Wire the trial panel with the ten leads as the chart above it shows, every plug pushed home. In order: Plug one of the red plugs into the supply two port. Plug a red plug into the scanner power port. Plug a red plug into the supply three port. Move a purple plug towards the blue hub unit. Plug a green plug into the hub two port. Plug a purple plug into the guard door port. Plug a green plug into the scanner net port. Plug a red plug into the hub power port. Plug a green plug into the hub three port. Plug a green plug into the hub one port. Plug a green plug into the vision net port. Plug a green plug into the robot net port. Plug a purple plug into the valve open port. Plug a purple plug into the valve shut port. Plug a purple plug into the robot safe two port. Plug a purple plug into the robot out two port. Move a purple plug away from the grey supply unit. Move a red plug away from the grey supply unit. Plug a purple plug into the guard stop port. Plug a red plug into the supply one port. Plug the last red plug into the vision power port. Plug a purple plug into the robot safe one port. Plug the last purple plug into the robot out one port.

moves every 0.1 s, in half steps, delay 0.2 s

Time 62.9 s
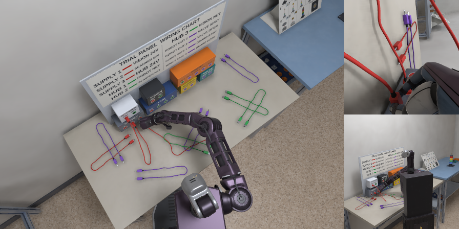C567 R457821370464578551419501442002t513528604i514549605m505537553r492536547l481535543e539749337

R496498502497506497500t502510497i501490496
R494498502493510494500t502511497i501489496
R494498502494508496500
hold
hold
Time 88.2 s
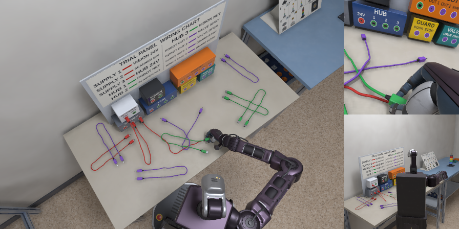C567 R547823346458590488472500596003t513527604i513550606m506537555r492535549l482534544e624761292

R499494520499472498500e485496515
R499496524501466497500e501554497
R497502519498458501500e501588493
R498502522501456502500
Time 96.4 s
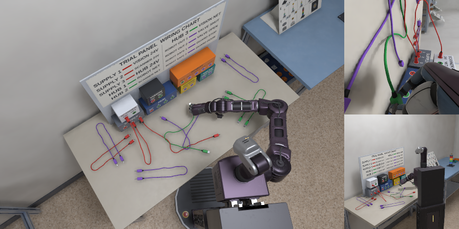C567 R526816391460567563415500447003t513527605i513549605m506537553r492536547l481535543e624767365

R425482492491478493500e424470516
R414490490489474494500e422530504
R416504489489474494500
R424514494490478496500
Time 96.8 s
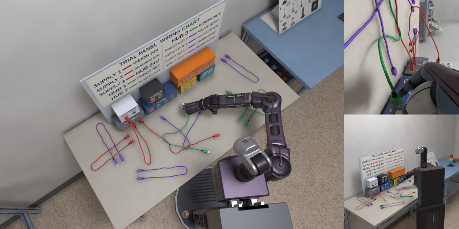C567 R515812390456571555422500437003t513527605i513549605m506537553r492536547l481535543e612757369

R444528501494486496500
R463536511497492499500
R479534513
R489526511
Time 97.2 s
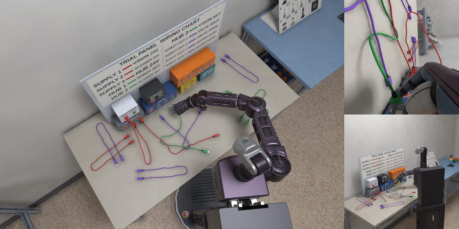C567 R501815388452577542432498426003t513527605i513549605m506537553r492536547l481535543e597767368

R494514507
hold
R499500498
hold
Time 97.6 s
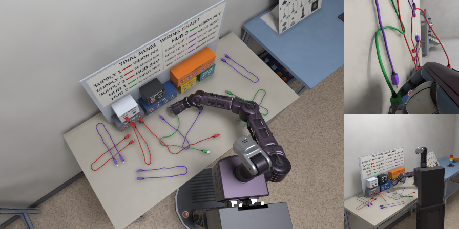C567 R498821391451577541434498425003t513527605i513549605m506537553r492536547l481535543e592773365

hold
R490498508498510494500
R483496516494522490500t502512496i502490497
R475496519490528487500e461478499
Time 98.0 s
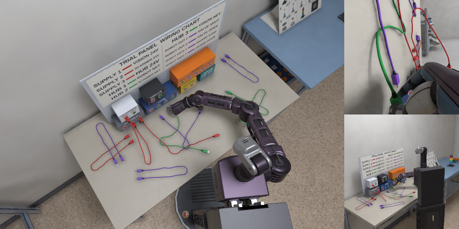C567 R498821391451577542434498425003t513527605i513549605m506537553r492536547l481535543e592773365

R476498516490526487500e461488494
R484498509493518492500t501510497
Ri501490496
R500498500500502500500
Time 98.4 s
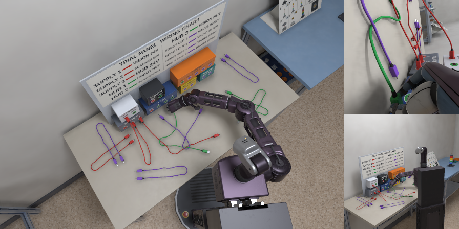C567 R494821394464582544423500437003t513528604i514550606m506537553r492536547l481535543e586770365

Rt502510497i501490497
hold
hold
hold
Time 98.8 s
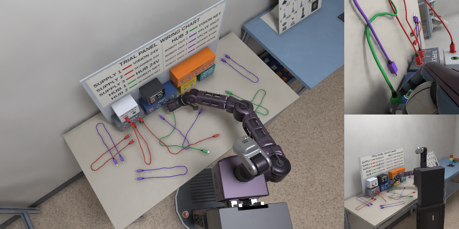C567 R494821395466583544420500440003t513528604i513550605m506537553r492536547l481535543e584769365

hold
hold
R499500503498496501500t502511496i502489496
R498502505494490502500t502512496i502488496
Rt502513496
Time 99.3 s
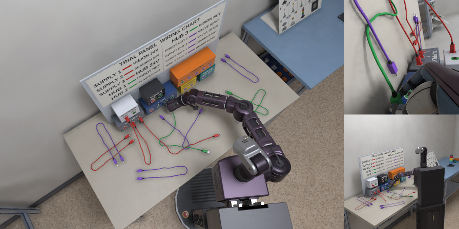C567 R494821395466583544420500439003t513528605i513550606m506537553r492536547l481535543e584769365

hold
hold
hold
hold
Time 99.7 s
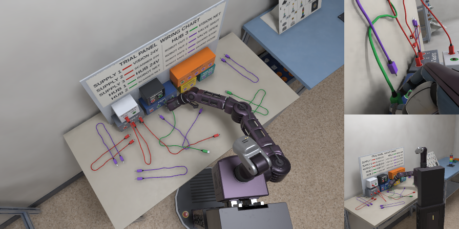C567 R493821396464584540423497436003t513528604i514550606m506537553r492536547l481535543e583771364

hold
hold
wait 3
R500498496 B501501500
R503498492 B503502500
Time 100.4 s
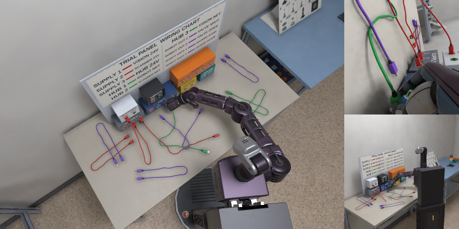C567 R493821396464584540423497436003t513528604i514550606m506537553r492536547l481535543e583771364

R505500487 B505503500
R510502483 B508504500
R513500479 B510506500
R516500476 B512507500
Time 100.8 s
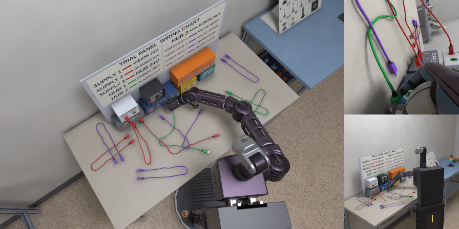C567 R493821395464584541423497436003t513528604i514550606m506537553r492536547l481535543e584771366

R515500474 B513508500
R517500472 B513508500
R517498474 B513507500
R517498472 B512507500
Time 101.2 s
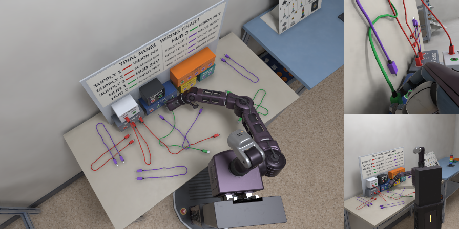C567 R493821396464584541423498436003t513528604i514550606m506537553r492536547l481535543e586770373

R515498474 B511506500
R512500478 B509506500
R510500483 B507504500
R506500489 B504503500
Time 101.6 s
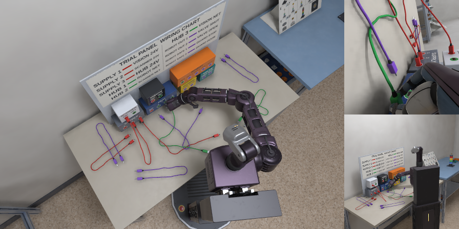C567 R493821396464584541423497436003t513528604i514550606m506537553r492536547l481535543e588769377

hold
hold
R501498497
hold
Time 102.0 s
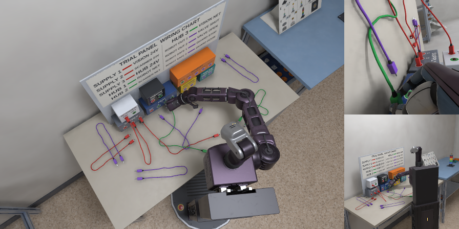C567 R493821396464584540423497436003t513528604i514550606m506537553r492536547l481535543e588768380

hold
hold
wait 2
R498498501497496503500
R498498505495492504500
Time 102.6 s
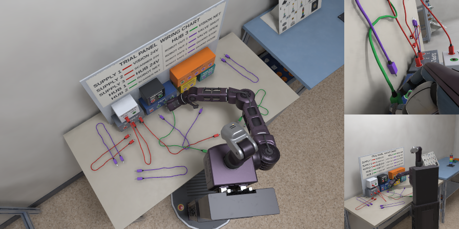C567 R493821396464584540423497436003t513528604i514550606m506537553r492536547l481535543e588768380

R497498510495490504500
R493500509497490503500
R493500509t502512496i502487495
R493500505502496499500
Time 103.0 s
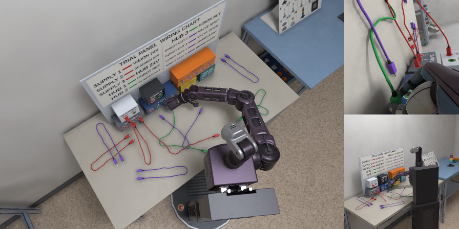C567 R493821397460584537426494433003t513528604i514550606m506537553r492536547l481535543e588771379

hold
R496498502
hold
hold
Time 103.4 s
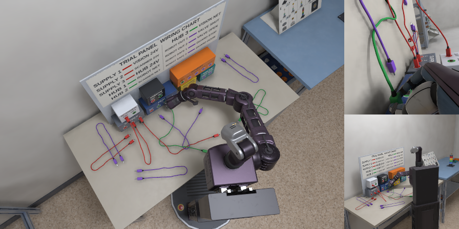C567 R492821398459584535428494430003t514528604i514549606m506537553r492536547l481535543e586773378

hold
R498500501503500501500t500511497i501489496
R499500503506500504500t500510497i501490496
R498502501513502510500i501490497
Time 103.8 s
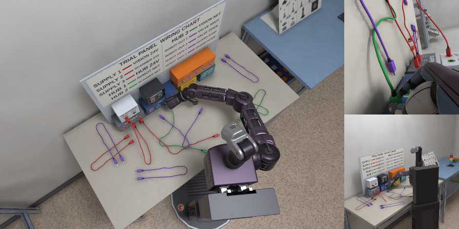C567 R492821398459584536429494430003t514528604i514549606m506537553r492536547l481535543e586772378

R500502500518502517500t500509497i501491497
R499502498518502518500
R501502497518502517500t499508498l501500500
hold
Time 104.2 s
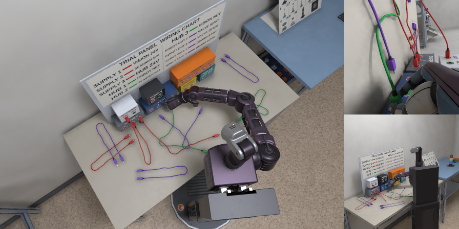C567 R492821398453577543428495430003t515528604i513550606m506537553r492536547l481535543e589774378

Rr500500501l501500501
Rt499508498i501492497m500500501
hold
hold
R495500504502498499500t499514495i502486495m500500501
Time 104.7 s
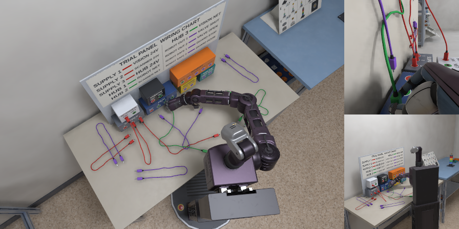C567 R492821398449572547428495431003t514528605i513550605m506537553r492536548l482535543e592776378

R491500510505494496500t500522491i504478490r500499500
R488500513507492495500t501524489i505475488
R486500514507490495500m500500499r500500499
R486498514507492495500t499523490l500500499
R487500516505494496500t498521491
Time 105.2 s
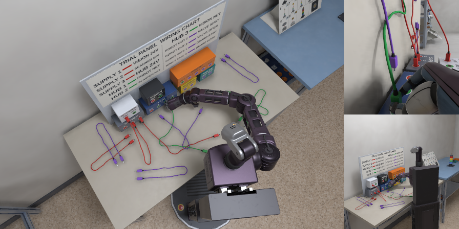C567 R491821399449572547431498428001t516530604i514550605m506537554r492535548l482535544e590776377

R488500513503496497500
R491500510502498499500
R492500507
Rt496521491i505474487m500501499
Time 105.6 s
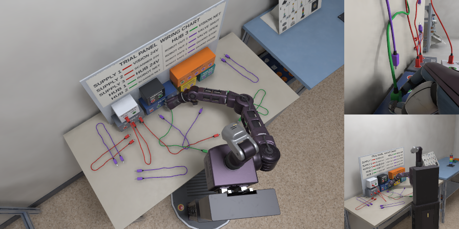C567 R490821400449572547434502425001t517530604i513550605m506537553r492536547l482535543e587776377

hold
R493500505t497511496i502486495
R496500502t501500500i499500500m500499501
R499502498t500498500i500502500
R502502495t500496500i500504500
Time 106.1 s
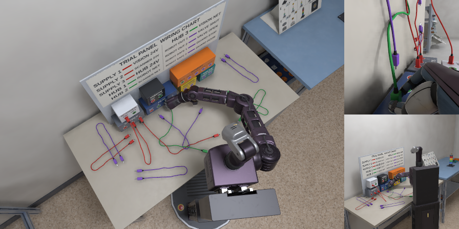C567 R490821400449572547434502425002t517530604i513550605m506538552r492536547l482535543e587776377

R503500492t498491500i500509499m500500502r500500501l500500501e506490504
R503494492t497491500m500499504r500497503l500498504e506488504
R508484493t496494501i499505500m499500505r500498505l500499503
R512474487i500501500m499500505r500499503l501498503
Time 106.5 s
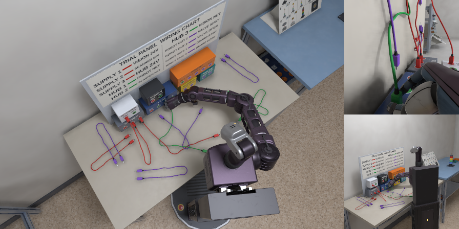C567 R491821400448571547434502425012t517523604i513557605m506537555r492536548l482535543e589774378

R517464478t498500500m500500505r500500502l501499504
R518458465499500498500m500500502r500499502l500500503
R509462449m500500502r500500502l500500503
R492474432495500498500r500500502l500500501
